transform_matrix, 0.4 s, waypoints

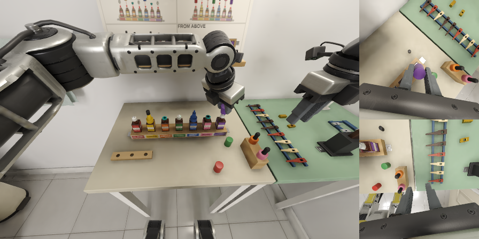R 349 -319 172, 1 0 -100, 21 -98 0, 30. L 441 -155 132, 24 -38 -89, -84 -54 0, 24. Base. Head 0 45. Camera 121 0 394, 71 0 -71, 0 -100 0
right matrix: 0.977 0.214 0.006 0.349 0.214 -0.977 0.004 -0.319 0.007 -0.003 -1.000 0.172; gripper: 0.030
left matrix: 0.480 -0.843 0.244 0.441 -0.750 -0.539 -0.384 -0.155 0.455 0.001 -0.891 0.132; gripper: 0.024
base: 0.000 0.000 0.000
head: -0.003 0.785

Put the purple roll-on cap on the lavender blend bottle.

right matrix: 0.977 0.214 0.006 0.349 0.214 -0.977 0.004 -0.319 0.006 -0.003 -1.000 0.172
left matrix: 0.482 -0.842 0.243 0.440 -0.750 -0.540 -0.383 -0.153 0.453 0.003 -0.891 0.112; gripper: 0.000
